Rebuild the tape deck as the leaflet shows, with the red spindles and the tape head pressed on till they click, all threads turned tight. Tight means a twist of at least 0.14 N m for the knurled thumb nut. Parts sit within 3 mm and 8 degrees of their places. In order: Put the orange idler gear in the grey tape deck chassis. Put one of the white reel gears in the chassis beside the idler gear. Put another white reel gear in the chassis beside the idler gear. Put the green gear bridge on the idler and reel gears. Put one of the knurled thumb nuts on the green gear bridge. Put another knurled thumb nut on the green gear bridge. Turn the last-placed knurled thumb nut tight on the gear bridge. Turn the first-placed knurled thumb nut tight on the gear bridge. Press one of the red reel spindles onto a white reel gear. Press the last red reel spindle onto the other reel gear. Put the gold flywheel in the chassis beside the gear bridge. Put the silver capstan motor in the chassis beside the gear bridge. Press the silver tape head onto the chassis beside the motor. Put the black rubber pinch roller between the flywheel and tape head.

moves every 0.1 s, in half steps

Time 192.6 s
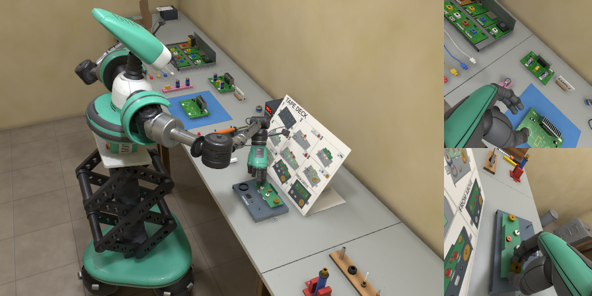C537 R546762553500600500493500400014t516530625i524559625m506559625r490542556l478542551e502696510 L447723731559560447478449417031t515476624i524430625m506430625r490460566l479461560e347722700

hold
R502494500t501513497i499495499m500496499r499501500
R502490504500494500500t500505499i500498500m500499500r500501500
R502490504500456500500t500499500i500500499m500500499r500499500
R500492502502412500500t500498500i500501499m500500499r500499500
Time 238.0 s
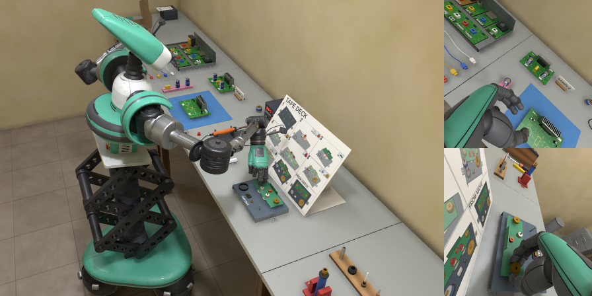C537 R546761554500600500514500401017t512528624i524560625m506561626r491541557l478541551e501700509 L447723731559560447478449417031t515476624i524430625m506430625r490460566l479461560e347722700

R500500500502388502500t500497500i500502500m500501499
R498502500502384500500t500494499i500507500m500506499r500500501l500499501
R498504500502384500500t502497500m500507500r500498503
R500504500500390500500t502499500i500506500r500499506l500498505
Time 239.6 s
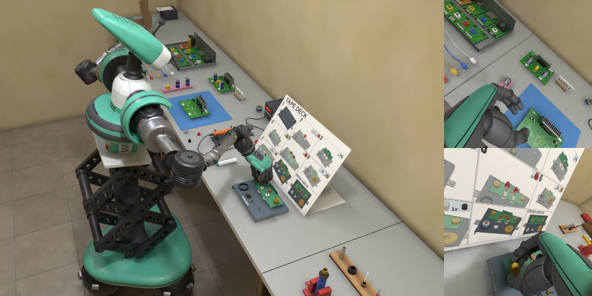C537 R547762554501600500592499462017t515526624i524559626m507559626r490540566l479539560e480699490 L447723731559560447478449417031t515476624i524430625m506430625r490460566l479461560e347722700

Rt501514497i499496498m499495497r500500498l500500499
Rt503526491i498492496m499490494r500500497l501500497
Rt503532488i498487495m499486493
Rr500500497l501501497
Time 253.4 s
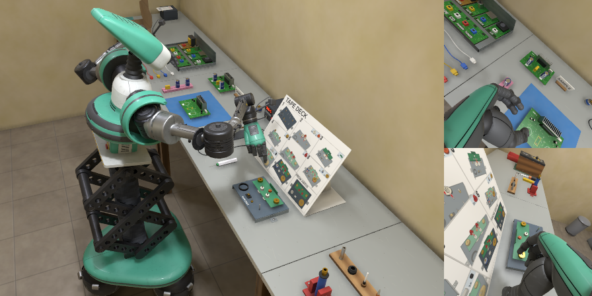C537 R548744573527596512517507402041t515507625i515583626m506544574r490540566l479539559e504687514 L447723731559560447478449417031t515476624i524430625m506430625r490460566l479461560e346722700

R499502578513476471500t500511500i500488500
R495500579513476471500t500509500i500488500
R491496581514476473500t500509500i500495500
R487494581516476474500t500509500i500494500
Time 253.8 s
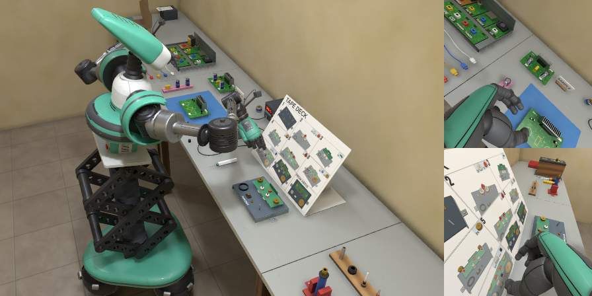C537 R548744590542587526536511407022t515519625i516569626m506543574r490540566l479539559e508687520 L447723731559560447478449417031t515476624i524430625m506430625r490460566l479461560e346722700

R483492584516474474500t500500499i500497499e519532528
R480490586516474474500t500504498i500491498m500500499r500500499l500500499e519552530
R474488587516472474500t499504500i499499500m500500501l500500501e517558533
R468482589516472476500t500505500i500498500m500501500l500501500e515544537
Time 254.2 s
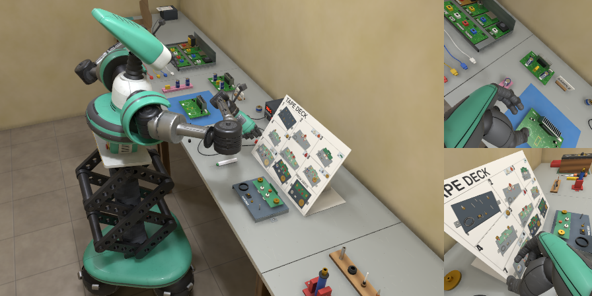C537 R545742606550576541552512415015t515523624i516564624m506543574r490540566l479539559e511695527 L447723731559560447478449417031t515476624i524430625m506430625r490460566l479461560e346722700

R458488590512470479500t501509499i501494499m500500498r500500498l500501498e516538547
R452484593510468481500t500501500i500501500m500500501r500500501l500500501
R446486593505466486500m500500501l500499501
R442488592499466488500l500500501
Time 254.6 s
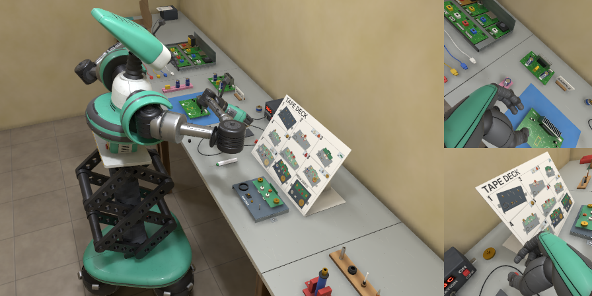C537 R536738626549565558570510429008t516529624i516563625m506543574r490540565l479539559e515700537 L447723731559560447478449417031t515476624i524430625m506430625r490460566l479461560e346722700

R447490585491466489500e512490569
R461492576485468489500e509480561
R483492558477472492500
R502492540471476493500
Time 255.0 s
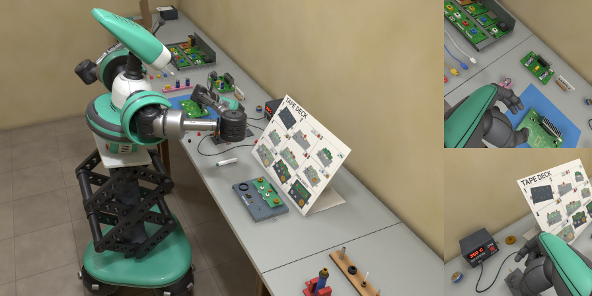C537 R526737644539568562586497449012t515527624i516566625m506544574r490540566l479539559e517697550 L447723731559560447478449417031t515476624i524430625m506430625r490460566l479461560e347722700

R520492520469478493500
R533492505467480491500
R541494490467482493500
R543496484465484495500e498470478
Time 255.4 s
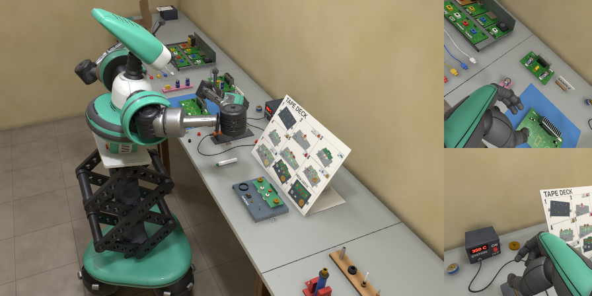C537 R531736646535579550592482464012t515527624i516566625m506544574r490540566l479539559e516693551 L447723731559560447478449417031t515476624i524430625m506430625r490460566l479461560e347722700

R544498478466484497500e496470476
R542498478466482499500e496474474
R542502476466480503500e496482472
R540506476468480505500e496486474
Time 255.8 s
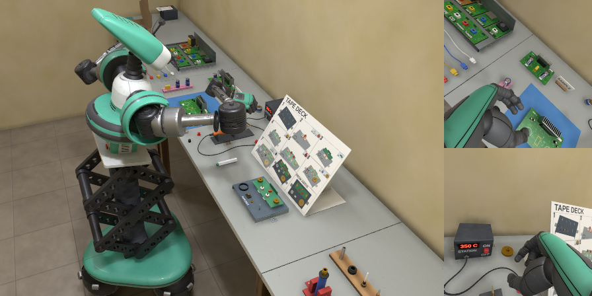C537 R540736641531589534595474482012t515527624i516566625m506544574r490540566l479539559e516688546 L447723731559560447478449417031t515476624i524430625m506430625r490460566l479461560e347722700

R538510477468480507500e496488476
R538518479469478509500e496492480
R534528479471478513500e497496486
R530540479473478514500e499504486
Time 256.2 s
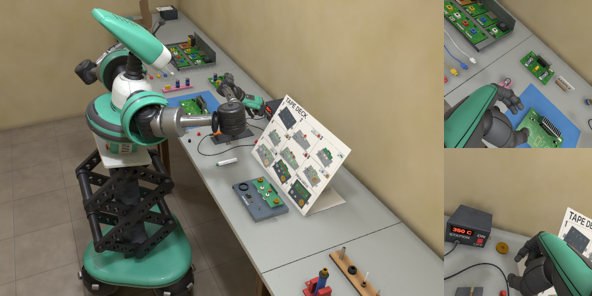C537 R548740636521596517598479502012t515527624i516566625m506544574r490540566l479539559e515686542 L447723731559560447478449417031t515476624i524430625m506430625r490460566l479461560e347722700

R518558478475478516500e499508492
R510570479477478516500
R500564482483480512500
R493554487489486509500
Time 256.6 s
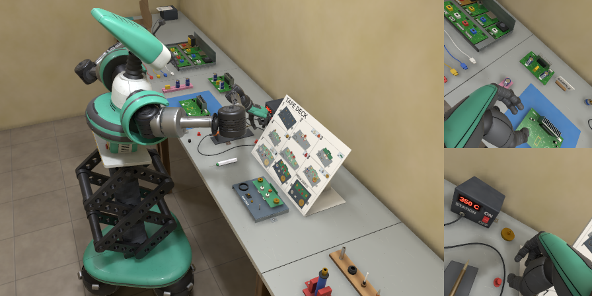C537 R550751632510599504598489518012t515527624i516566625m506544574r490540566l479539559e515689541 L447723731559560447478449417031t515476624i524430625m506430625r490460566l479461560e346722700

R493530493496492504500
hold
R500498500500500500500
hold
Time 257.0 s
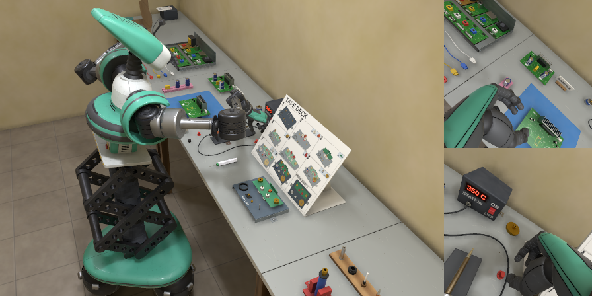C537 R549757630507600502597493523012t515527624i516566625m506544574r490540566l479539559e515690540 L447723731559560447478449417031t515476624i524430625m506430625r490460566l479461560e346722700

hold
hold
hold
R498520500
R496540500
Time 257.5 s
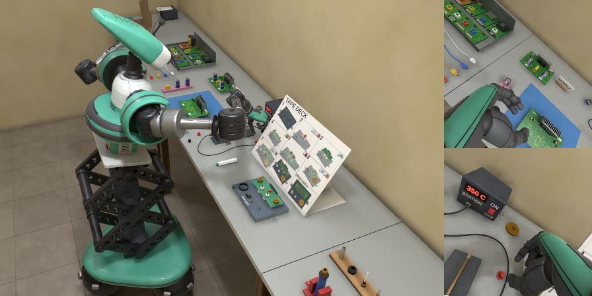C537 R549758630507600502597493523012t515527624i516566625m506544574r490540566l479539559e515691540 L447723731559560447478449417031t515476624i524430625m506430625r490460566l479461560e346722700

R496552498
R498548498e503516508
R500538498
R500526500
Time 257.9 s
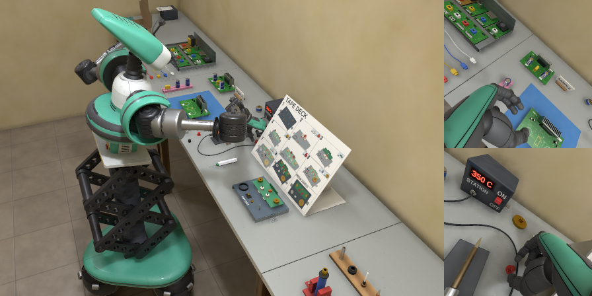C537 R549768630507600501597493523012t515527624i516566625m506544574r490540566l479539559e516694542 L447723731559560447478449417031t515476624i524430625m506430625r490460566l479461560e346722700

R498518500
R500512500
hold
hold
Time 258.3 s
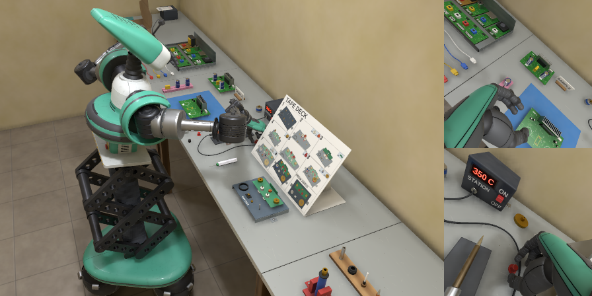C537 R548769630507600502597493523012t514528624i516566625m506544574r490540566l479539559e516695542 L447723731559560447478449417031t515476624i524430625m506430625r490460566l479461560e346722700

hold
R498504498t501504500i500497500
R496498498
R498498500i500496500
Rt500503500i500496500
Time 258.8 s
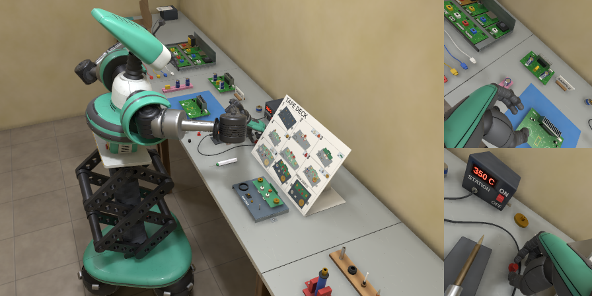C537 R548769630507600502597493523007t515531624i516563625m506544574r490540566l479539559e516695542 L447723731559560447478449417031t515476624i524430625m506430625r490460566l479461560e346722700

Rt500503500i500496500
Ri500496500
Rt500503500i500496500
R500498500t500503500i501496500
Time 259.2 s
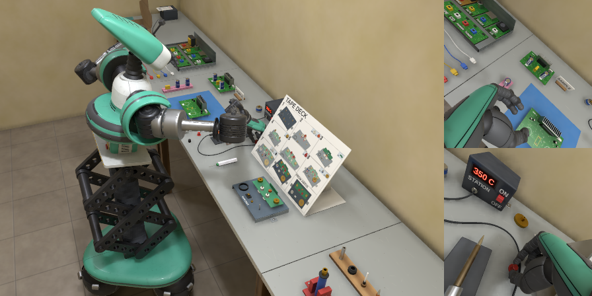C537 R548769630507600502597493523003t515534624i516559625m506544574r490540566l479539559e516695542 L447723731559560447478449417031t515476624i524430625m506430625r490460566l479461560e346722700

R500494500t500499500i500499500
R500486500t500504499i501496498m500500499r500500499
R500474500t501508498i501492497m500500497r500500497l500500498
R500464500t501511496i501490496l501500497
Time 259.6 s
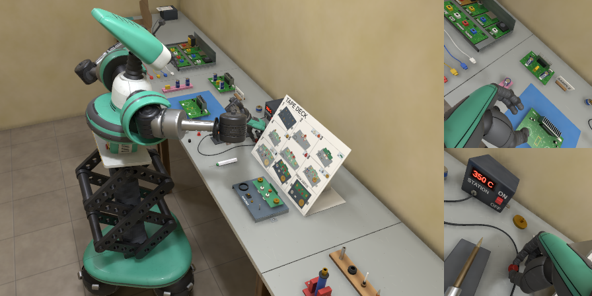C537 R548766630507600502597493523001t515534624i516557625m506544573r490540565l479539559e516694542 L447723731559560447478449417031t515476624i524430625m506430625r490460566l479461560e346722700

R500448500m500500497r500500497e497474492
R500442500t501511497m500500497r500500497l501501498e497472492
R500458500t501510497m500500497l500500498e497480494
Rm500500497r500500497l500500498e498490498
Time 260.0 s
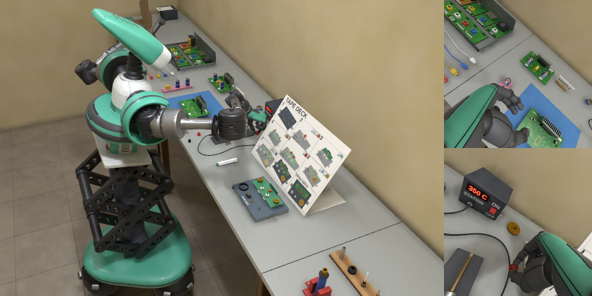C537 R548757630507600502597493523000t515535624i516556625m506544570r491540562l479540556e515690540 L447723731559560447478449417031t515476624i524430625m506430625r490460566l479461560e347722700

Rm500500497l500500498
Rm500500497r499500497l500501498
hold
Rm500500497r500501497l500501498
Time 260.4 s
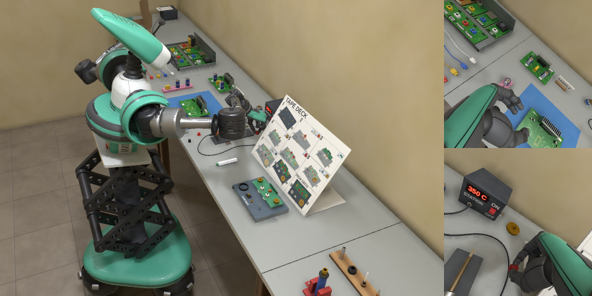C537 R548757630507600502597493523000t515535624i516556625m506544566r490540559l479541553e515689540 L447723731559560447478449417031t515476624i524430625m506430625r490460566l479461560e346722700

R498486500500494500500
R496462500500486500500
R492442501498476500500m500501498r499501499l500501499
R486436497498466500500
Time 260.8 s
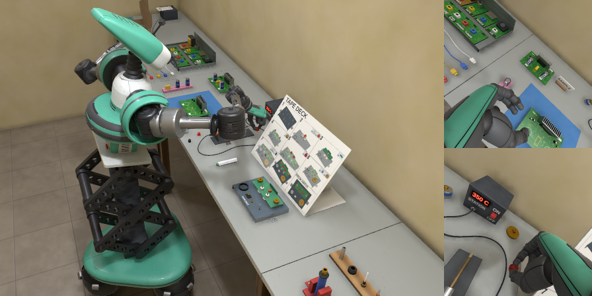C537 R548752631507600502595493529000t515535624i516556625m506544564r490541557l478541552e514687537 L447723731559560447478449417031t515476624i524430625m506430625r490460566l479461560e346722700

R475440494498460500500
R467444491498460500500r500502499
R459450488498460500500
R452454482498460500500e480486456
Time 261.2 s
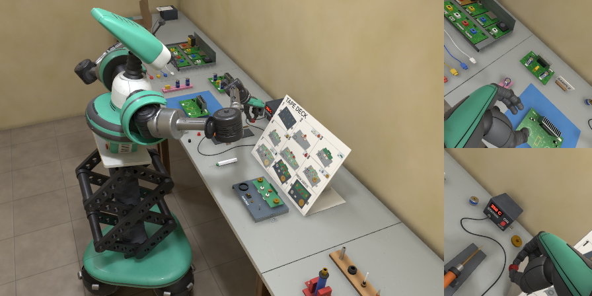C537 R542740629507600502584493554001t515535624i516556625m507545563r490543556l478542551e511684528 L447723731559560447478449417031t515476624i524430625m506430625r490460566l479461560e346722700

R448458477498460500500e475486450
R441464471498460500500
R444464457498460500500
R448474434496460500500
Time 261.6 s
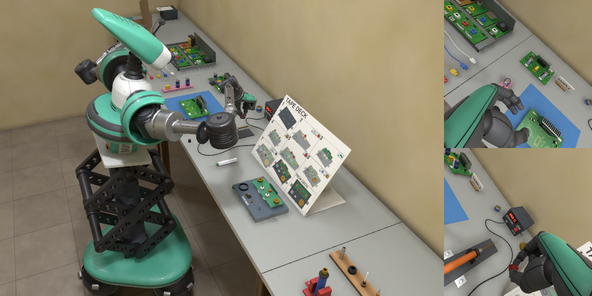C537 R530731623507600502563494578001t515535624i516556625m507545563r490543556l478542551e505683517 L447723731559560447478449417031t515476624i524430625m506430625r490460566l479461560e347722700

R466482413498462502500
R487494395498464502500
R506504387500472502500
R518510384500480502500
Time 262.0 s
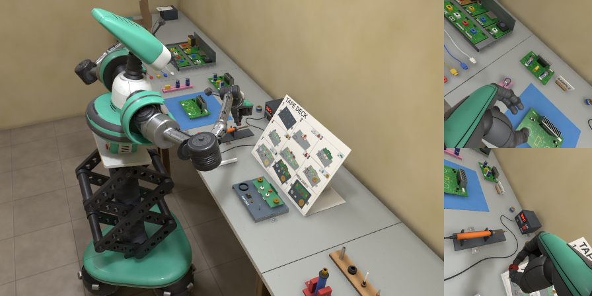C537 R525729606507600502544495590001t515535624i516556625m507545563r490543556l478542551e491690498 L447723731559560447478449417031t515476624i524430625m506430625r490460566l479461560e347722700

R528516385498490502500
R534518389498500502500
R538522390500510502500
R543522392500518502500e429530470
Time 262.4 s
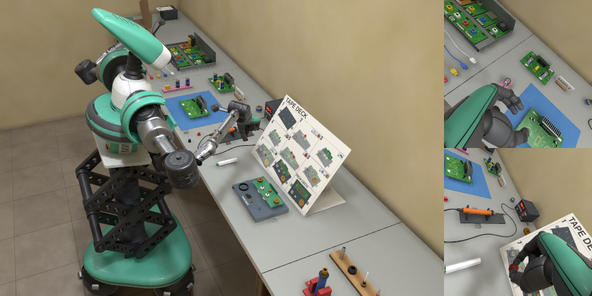C537 R531732583507600503539495592001t515535624i516556625m507545563r490543556l478542551e474698487 L447723731559560447478449417031t515476624i524430625m506430625r490460566l479461560e346722700

R541522394500526502500e436534478
R539520398502534502500e442526481
R538520406502540500500e447520487
R535522415500540500500e455516490
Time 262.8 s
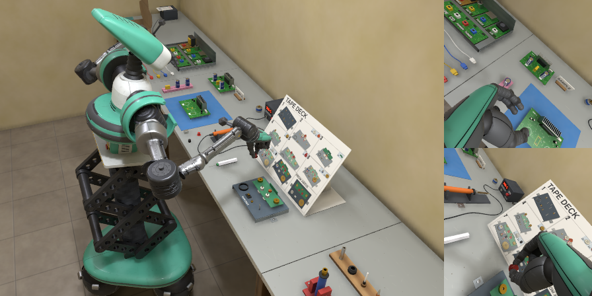C537 R541737559506600504560493580001t515535624i516556625m507545563r490543556l478542551e462703483 L447723731559560447478449417031t515476624i524430625m506430625r490460566l479461560e347722700

R529528425500540500500
R524536434502540502500
R519548448502540502500
R515558463502538502500
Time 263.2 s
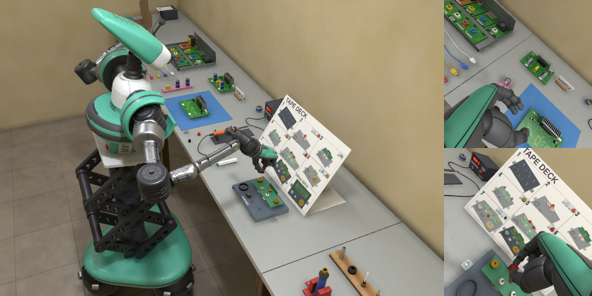C537 R546744545506600504580493559001t515535624i516556625m507545563r490543556l478542551e455705482 L447723731559560447478449417031t515476624i524430625m506430625r490460566l479461560e346722700

R508562479500530500500
R501556492500518500500
R500540498e500504502
Rt502510497i501491497
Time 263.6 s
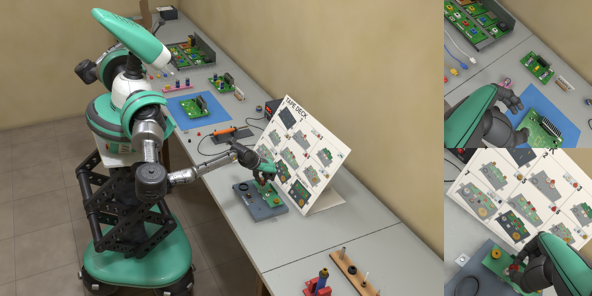C537 R547755542506600504588493547001t515535624i516556625m507545563r490543556l478542551e453705481 L447723731559560447478449417031t515476624i524430625m506430625r490460566l479461560e346722700

R500504500
hold
hold
R498502502
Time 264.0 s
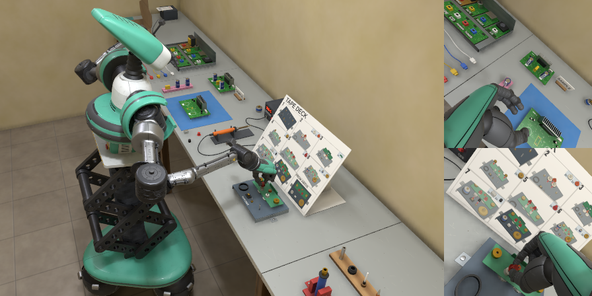C537 R547756542506600504588493547001t516535624i516557625m507545563r490543556l478542551e453705481 L447723731559560447478449417031t515476624i524430625m506430625r490460566l479461560e347722700

R498504502
R498506502
R500506502
R500506500
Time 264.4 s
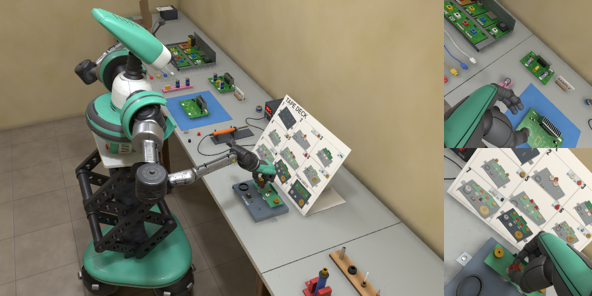C537 R547757543506600504588493547001t516535624i516557625m507545563r490543556l478542551e453705481 L447723731559560447478449417031t515476624i524430625m506430625r490460566l479461560e347722700

R500506500
hold
hold
hold
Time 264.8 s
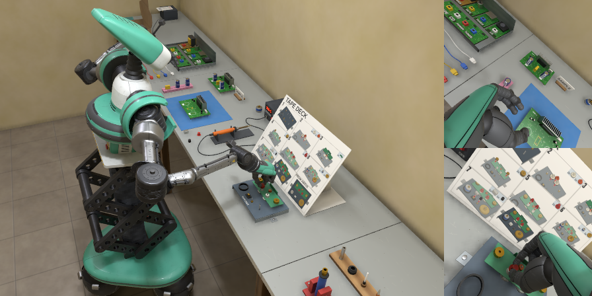C537 R547758543506600504588493547001t516535624i516557625m507545563r490543556l478542551e453705481 L447723731559560447478449417031t515476624i524430625m506430625r490460566l479461560e347722700

R500504500
R500508500
R500514500
R500516500
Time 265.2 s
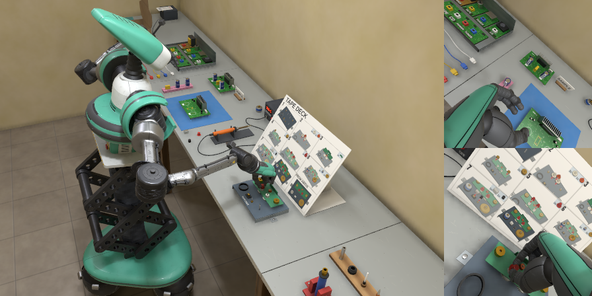C537 R547759543506600504588493547001t516535624i516556625m507545563r490543556l478542551e453705481 L447723731559560447478449417031t515476624i524430625m506430625r490460566l479461560e347722700

R500518500
R500524500
R500528498
R500530498
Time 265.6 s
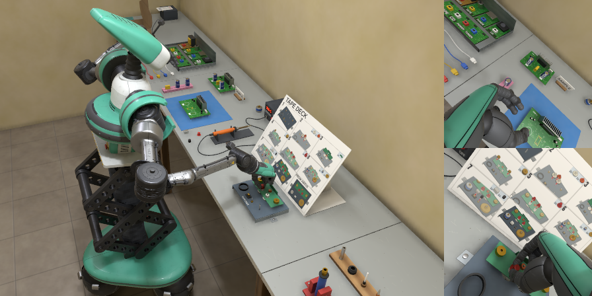C537 R547760543507600504588492547000t516535624i516556625m507545563r490543556l478542551e453705481 L446723731559560447477449417031t515476624i524430625m506430625r490460566l479461560e346722700

hold
R500528498
R500516498
R500504498
R502502500
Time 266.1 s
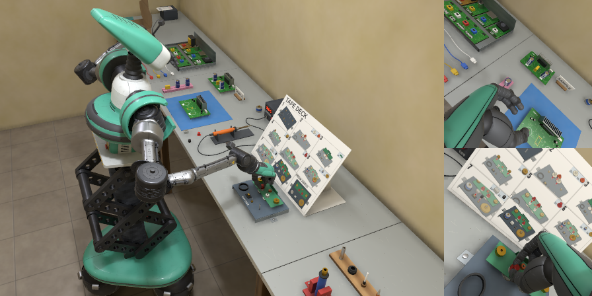C537 R547760543507600504588493547000t516535623i516556625m507545563r490543556l478542551e453705481 L447723731559560447478449417031t515476624i524430625m506430625r490460566l479461560e346722700

R500504500
hold
hold
R500502500t500508498
R500500500t500507498i501493498
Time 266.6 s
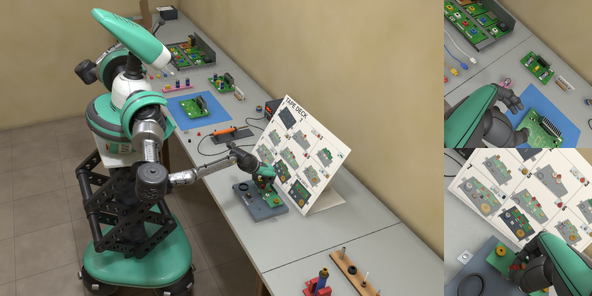C537 R547760543506600504588493547001t515535624i516556625m507545563r490543556l478542551e453705481 L447723731559560447478449417031t515476624i524430625m506430625r490460566l479461560e347722700

R500498500t500505498i501494498
R500494500t500505499i501495499m500499501r500499501
Rt500504499m500499502l501499501
Ri500496498r500499502l501499502
Rt500504499i500496498m500500502
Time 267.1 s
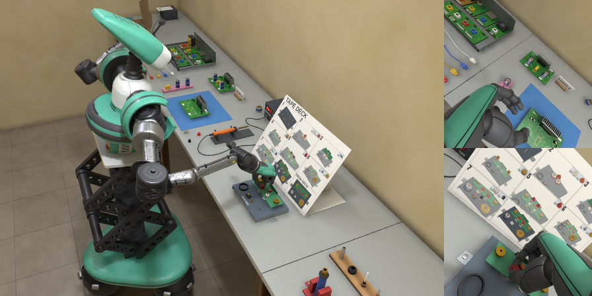C537 R547759543506600504588493547001t515535624i516557625m507544565r490542557l479541552e453705481 L447723731559560447478449417031t515476624i524430625m506430625r490460566l479461560e347722700

Rm500500502r500500502l500499502
Rt500503499i500497499l500500501
Rt500501500i500499500m500500499r500500499l500500499
R500496500t500499500i500501500
Rt500499500i500501500
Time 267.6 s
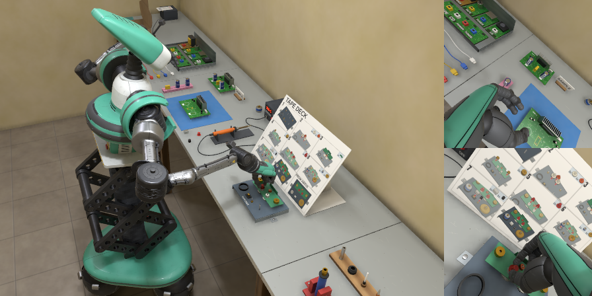C537 R547759543506600504588493547003t515533624i516558625m507545565r490542557l478541552e453705481 L447723731559560447478449417031t515476624i524430625m506430625r490460566l479461560e347722700

Rt500498500i500502500
Rt500498500i499503500
Rt500495500i499507500m500500501r500500501l500500501
Rm500501503r500499504l500500503
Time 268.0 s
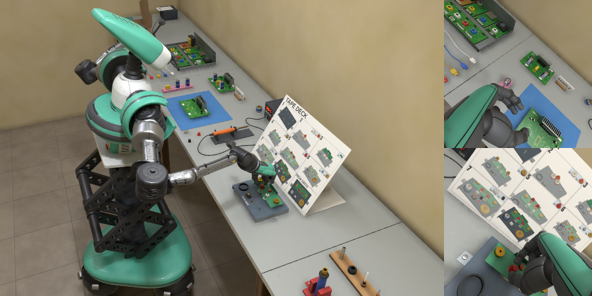C537 R547759543506600504588493547008t515530624i515563625m507544565r490542558l478541553e453705481 L447723731559560447478449417031t515476624i524430625m506430625r490460566l479461560e347722700

Rm500501504l500499503
Ri500502500m500499507l501497504
Rt500499500m500498505r500500502l501498503
Rr500500502l501499503
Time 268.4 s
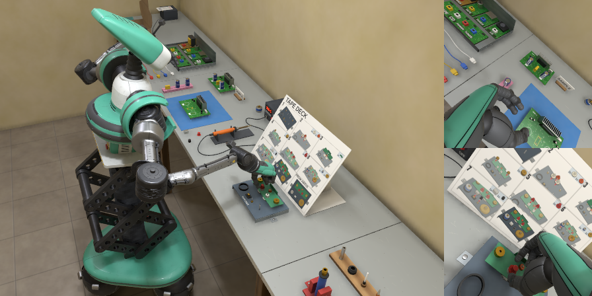C537 R547759543506600504588493547012t515528624i515566625m507543572r490541562l479538557e453705481 L447723731559560447478449417031t515476624i524430625m506430625r490460566l479461560e347722700

R500494500m499500502r500500502
R500474500m499500502r500500502e496508500
R500452502r500500502l500500501e498508500
R497428514498496498500r500500502e506504501
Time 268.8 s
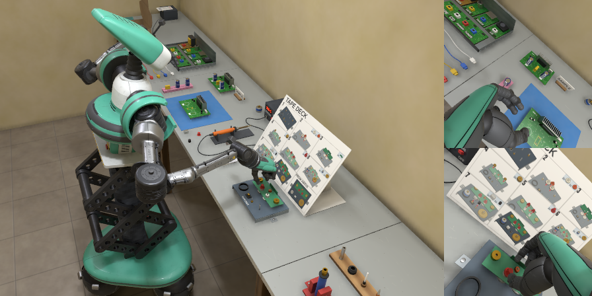C537 R547752543506600504588493547012t515527624i515566625m506543574r490541564l479538559e453706481 L447723731559560447478449417031t515476624i524430625m506430625r490460566l479461560e347722700

R495418533497490494500l500501501e512500501
R490434565497480488500r500499501
R484460594495472484500
R482480612494468482500
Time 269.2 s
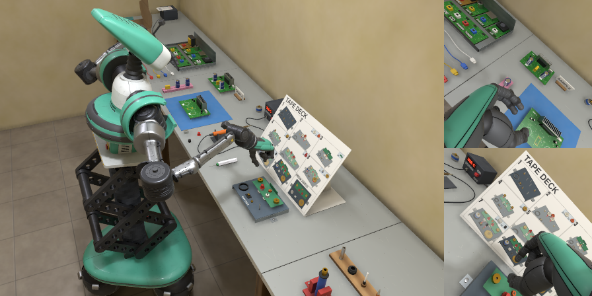C537 R545741555513599502581488558012t515527624i515566625m506543574r490540566l479539559e458704482 L447723731559560447478449417031t515476624i524430625m506430625r490460566l479461560e347722700

R484492614496466480500
R486496612498464480500
R484498610498464482500
R480496610499464484500
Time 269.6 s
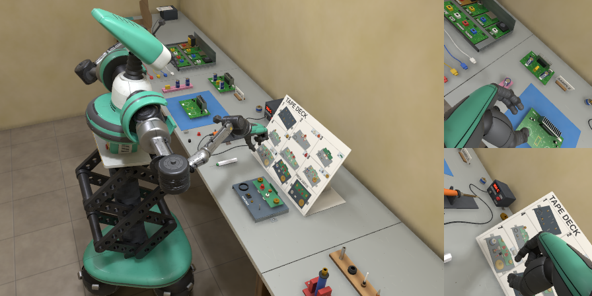C537 R542739581527596505559480578012t515527624i515566625m506543574r490540566l479539559e470700485 L447723731559560447478449417031t515476624i524430625m506430625r490460566l479461560e347722700

R474498611501462486500
R466498609501460490500
R457500606499460494500
R449500603500462498500e568476546
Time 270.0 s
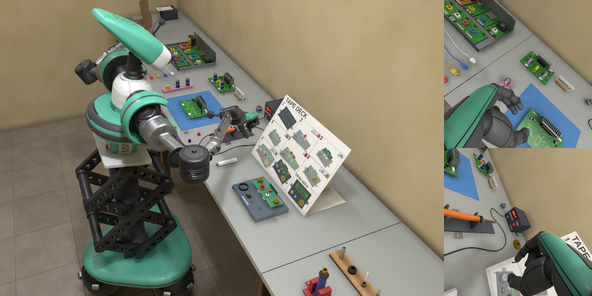C537 R534739604531594512534478591012t515527624i515566625m506543574r490540566l479539559e485696493 L447723731559560447478449417031t515476624i524430625m506430625r490460566l479461560e347722700

R443502599500462500500e565470552
R434502592498462504500
R423504585495462509500
R417504578493462513500
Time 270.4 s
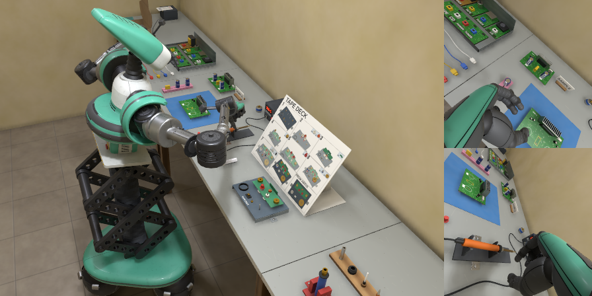C537 R522740620525596516512480597012t515527624i515566625m506543574r490540566l479539559e498691505 L447723731559560447478449417031t515476624i524430625m506430625r490460566l479461560e346722700

R412502574493462515500e551478572
R408500568493464515500e545472574
R405502563491464515500
R403510559489466515500
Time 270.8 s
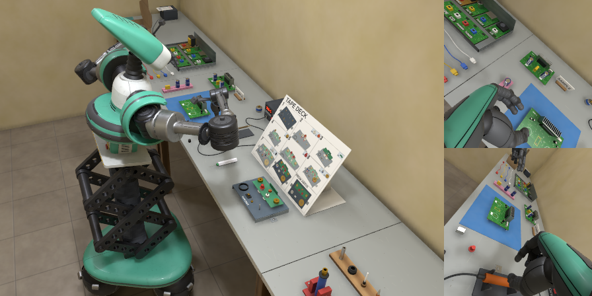C537 R500741636509599514485487598012t515527624i515566625m506543574r490540566l479539559e508686520 L447723731559560447478449417031t515476624i524430625m506430625r490460566l479461560e346722700

R405520557489466515500
R420542545491470511500
R438562530491472509500
R463566513495478507500e514528545
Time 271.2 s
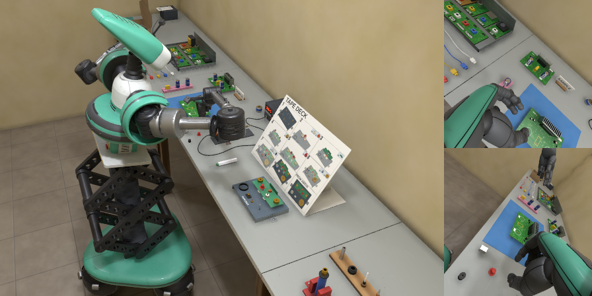C537 R485749644500600508467492594012t515527624i515566625m506543574r490540566l479539559e514688537 L447723731559560447478449417031t515476624i524430625m506430625r490460566l479461560e347722700

R482556504497484506500
R494532499
R498512498
hold
hold
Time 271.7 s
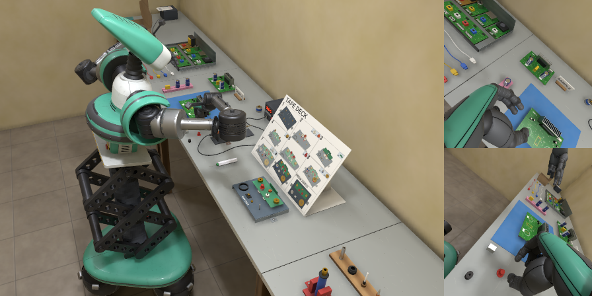C537 R483756644497600506461493592012t515527624i515566625m506543574r490540566l479539559e515691540 L447723731559560447478449417031t515476624i524430625m506430625r490460566l479461560e347722700

R498520500
R496540502
R494552503
R498548502
